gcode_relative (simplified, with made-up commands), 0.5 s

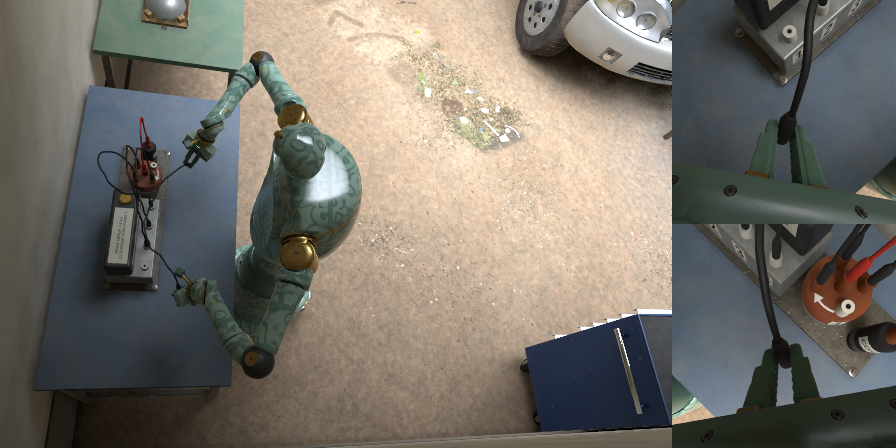R 380 -244 220, 38 27 -89, 81 -55 18, 14. L 377 248 207, 39 -27 -88, -79 -59 -17, 14. Base. Camera 326 744 1924, -26 -40 -88, -96 5 26

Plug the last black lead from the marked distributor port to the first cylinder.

T1 G91 G1 X-0.6 Y-27.3 Z13.0 A13.2 B-5.7 C-6.3 S0.5
T2 G91 G1 X-2.0 Y-59.1 Z12.9 A-13.4 B-5.8 C7.7 S0.0
